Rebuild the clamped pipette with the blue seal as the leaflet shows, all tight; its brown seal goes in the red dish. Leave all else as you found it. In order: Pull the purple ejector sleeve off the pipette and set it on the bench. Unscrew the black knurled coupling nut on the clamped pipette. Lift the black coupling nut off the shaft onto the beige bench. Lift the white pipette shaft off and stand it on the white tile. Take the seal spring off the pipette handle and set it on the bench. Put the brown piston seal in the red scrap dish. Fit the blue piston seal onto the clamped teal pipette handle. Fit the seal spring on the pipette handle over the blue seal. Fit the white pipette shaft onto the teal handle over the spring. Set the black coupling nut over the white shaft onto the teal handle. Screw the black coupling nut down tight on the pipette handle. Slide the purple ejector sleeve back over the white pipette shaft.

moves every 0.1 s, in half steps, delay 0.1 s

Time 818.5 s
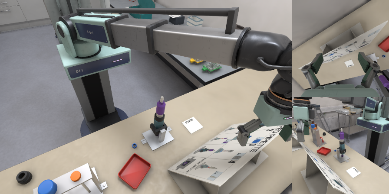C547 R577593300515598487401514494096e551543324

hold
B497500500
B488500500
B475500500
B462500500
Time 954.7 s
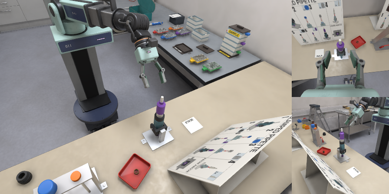C547 R511600363531568433409500458058e476565418

hold
hold
hold
hold
hold
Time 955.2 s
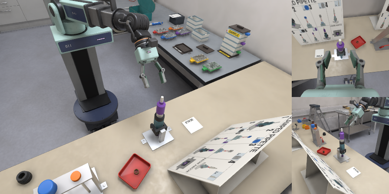C547 R511600363531568433409500458058e476565418

done
